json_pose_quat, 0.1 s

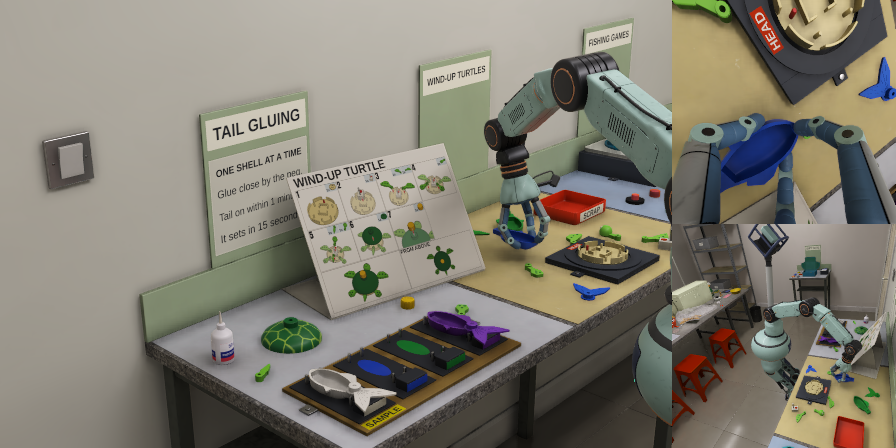R 397 -408 52, -30 9 -95, -16 98 14, 43, tips 0 -33 146, 18 11 143, -28 19 146. Base. Camera -163 1538 823, 45 -82 -34, -88 -47 -3
{"arm": {"position": [0.397, -0.408, 0.052], "rotation": [0.147, 0.089, -0.983, -0.059], "gripper": 0.043, "thumb": [0.000, -0.033, 0.146], "index": [0.018, 0.011, 0.143], "middle": [-0.028, 0.019, 0.146]}, "base": [0.000, 0.000, 0.000]}

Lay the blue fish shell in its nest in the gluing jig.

{"arm": {"position": [0.403, -0.394, 0.083], "rotation": [0.111, 0.041, -0.992, -0.035], "gripper": 0.028, "thumb": [0.000, -0.022, 0.143], "index": [0.016, 0.009, 0.142], "middle": [-0.018, 0.004, 0.141]}}
